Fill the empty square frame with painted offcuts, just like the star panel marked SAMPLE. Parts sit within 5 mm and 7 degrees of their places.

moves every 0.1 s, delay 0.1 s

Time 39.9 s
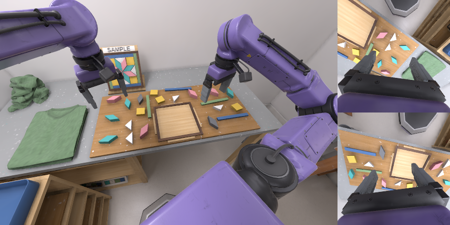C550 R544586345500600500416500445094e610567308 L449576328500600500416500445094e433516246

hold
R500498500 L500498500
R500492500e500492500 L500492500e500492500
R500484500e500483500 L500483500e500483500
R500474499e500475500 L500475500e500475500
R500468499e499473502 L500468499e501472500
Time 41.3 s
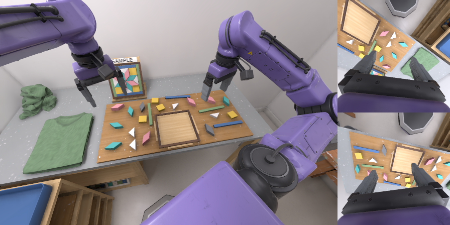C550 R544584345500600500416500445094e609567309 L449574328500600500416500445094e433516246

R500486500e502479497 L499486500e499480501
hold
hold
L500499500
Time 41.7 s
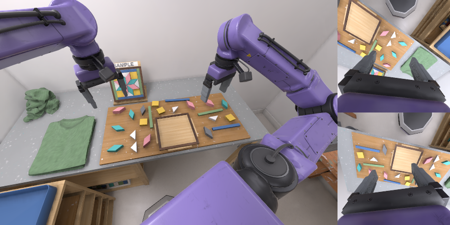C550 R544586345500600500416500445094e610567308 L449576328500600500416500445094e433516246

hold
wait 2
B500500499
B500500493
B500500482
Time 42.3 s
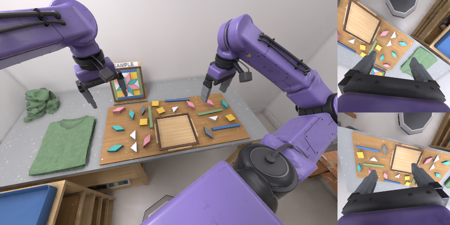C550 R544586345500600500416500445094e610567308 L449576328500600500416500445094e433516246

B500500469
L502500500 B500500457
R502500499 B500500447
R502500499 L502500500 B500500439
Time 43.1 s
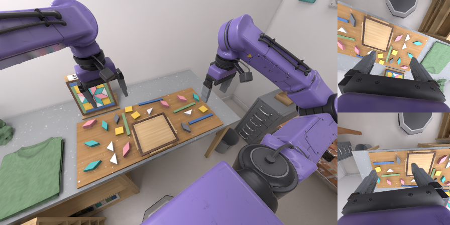C550 R544586345500600500416500445094e610567307 L449576329500600500416500445094e433516246

B500500422
B500500424
B500500428
B500500434
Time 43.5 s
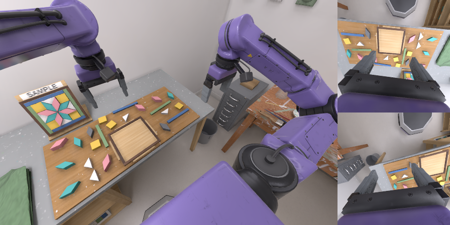C550 R544586345500600500416500445094e610567307 L449576329500600500416500445094e433516246

B500500443
R499500500 B500500453
B500500463
L498500499 B500500474
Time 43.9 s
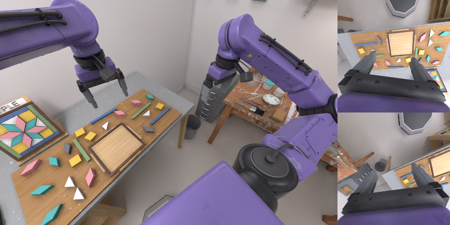C550 R544586345500600500416500445094e611567306 L449576329500600500416500445094e433516247

R498500500 B500500487
L497500499 B503500501
B513500517
R497500501 B525501534
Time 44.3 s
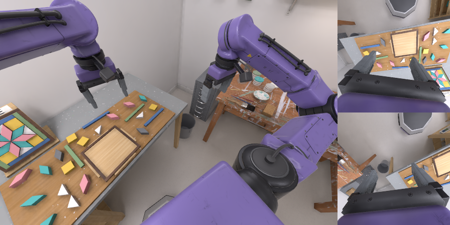C550 R544586345500600500416500445094e609567308 L449576329500600500416500445094e432516246

B537502549
R493501506 L493503505 B545502560
R494501504 B551503566
B554503571
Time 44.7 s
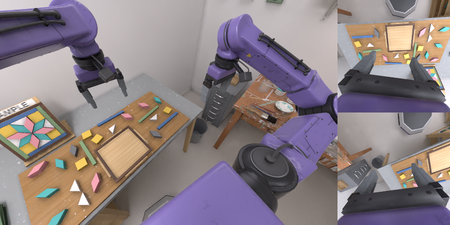C550 R543586345500600500416500445094e609567308 L448576328500600500416500445094e432516246

L499499497 B553503569
B548503563
B541502554
B531502540
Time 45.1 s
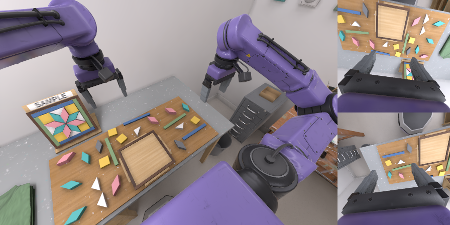C550 R544586345500600500416500445094e610567308 L449576328500600500416500445094e433516245

B519501524
R504498496 L504498497
R506498495 L506497496
hold
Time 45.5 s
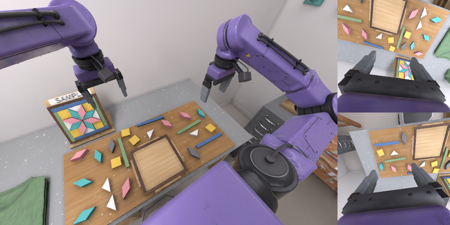C550 R544586345500600500416500445094e611567307 L449577328500600500416500445094e434516245

L502499499
hold
hold
hold
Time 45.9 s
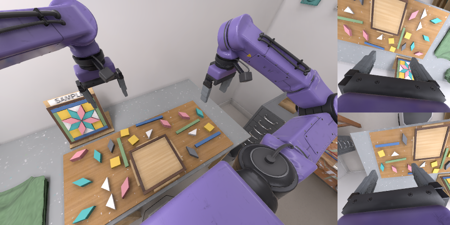C550 R544586345500600500416500445094e610567308 L449576328500600500416500445094e433516246

hold
hold
hold
hold
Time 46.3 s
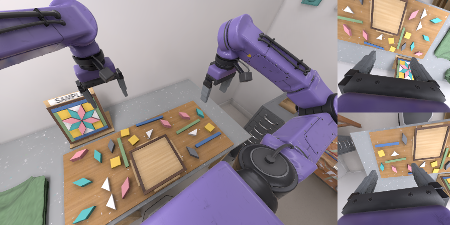C550 R544586345500600500416500445094e610567308 L449576328500600500416500445094e433516246

R500507500500494500460 L498504500500506500460
R503515500500488500460 L498508499500512500460
R507528499500482500460 L498514499500518500460
R510538499500479500478 L497518499500521500500
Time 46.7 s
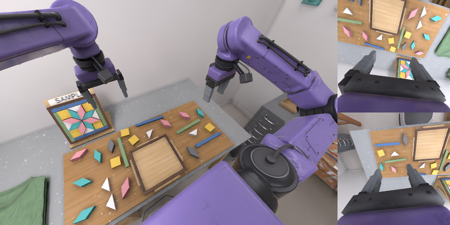C550 R544588345500600500420500441055e611567306 L449577328500600500413500450094e432516246

R511546499500476500500 L496522499500523500500
R511548499500475500500 L495524499500524500500
R511549499500475500500 L495524499500524500470
R512548498500475500500 L495524499500524500500
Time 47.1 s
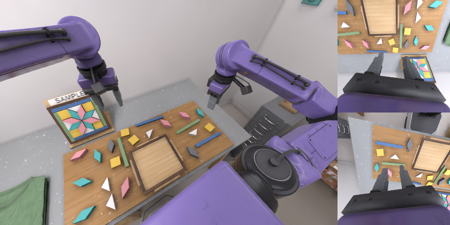C550 R548602345500600500438500422033e615568299 L447584328500600500403500474054e428518247

R512548498500475500500 L495524499500524500500
R512548498501475500500 L495524499500524500500e482512505
R511548499501475500500 L495524499500524500500
R511548499501475500500 L495524499500524500500
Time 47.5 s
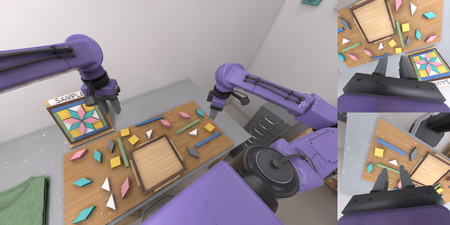C550 R552619344500600499463500407033e617571293 L446592328500600500400500503034e423521249

R511548499500475500500 L495524499500525500500
R512549499500475500500 L495524499500525500500
R512549499500475500500 L495524499500524500500
R512548499500475500500 L496524499500524500500
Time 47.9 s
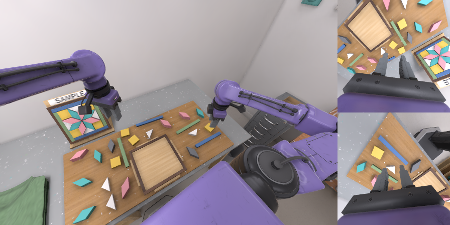C550 R556636344500600500492500400033e618573290 L444601327500600500405500532034e418526250

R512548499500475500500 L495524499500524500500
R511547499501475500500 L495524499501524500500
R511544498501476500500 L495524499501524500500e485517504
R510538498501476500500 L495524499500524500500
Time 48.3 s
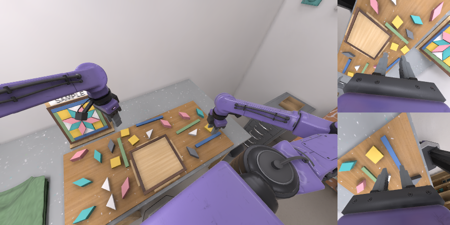C550 R560653344500600499521499402033e618575289 L442609327500600500418500557034e414530252

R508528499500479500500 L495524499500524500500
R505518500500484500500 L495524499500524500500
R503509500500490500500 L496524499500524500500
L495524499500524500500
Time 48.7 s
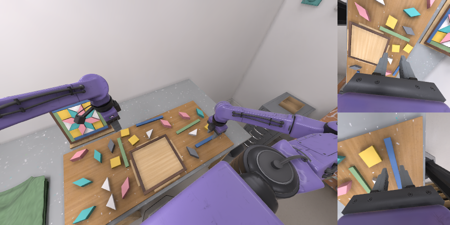C550 R563664344501600500547499412033e618576291 L441618327500600500441500580034e409538254

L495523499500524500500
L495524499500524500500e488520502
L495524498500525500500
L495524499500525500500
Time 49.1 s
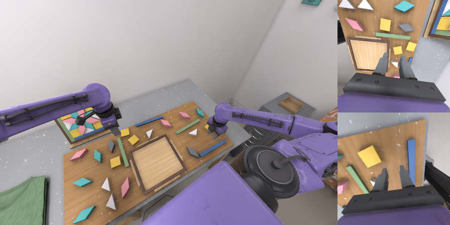C550 R563665344501600500549500413033e618576290 L439625327500600500462500593034e406542255

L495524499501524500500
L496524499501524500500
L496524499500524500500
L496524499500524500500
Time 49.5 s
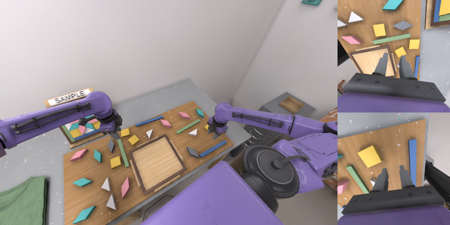C550 R563664344501600500549500413033e618576290 L438634326500600500491500600034e403549256

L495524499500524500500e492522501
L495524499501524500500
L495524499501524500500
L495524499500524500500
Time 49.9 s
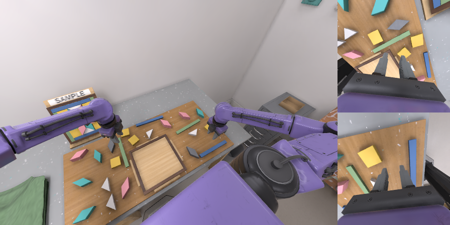C550 R563665344501600500549500413033e618576290 L436642326500600500520500598034e401556256

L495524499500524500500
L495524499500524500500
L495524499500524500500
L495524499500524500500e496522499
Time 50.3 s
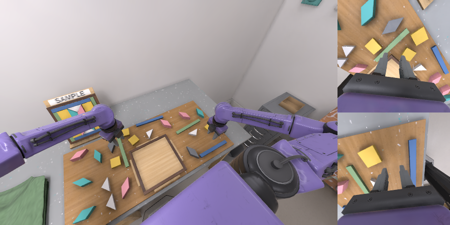C550 R563664344501600500549500413033e618576290 L434652326500600500550500587034e399564257

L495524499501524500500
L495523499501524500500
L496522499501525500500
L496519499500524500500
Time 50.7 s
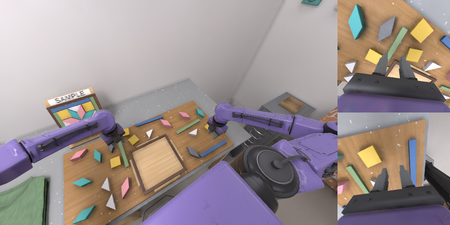C550 R563664344501600500549500413033e618576290 L433659325500600500570500571034e398570257

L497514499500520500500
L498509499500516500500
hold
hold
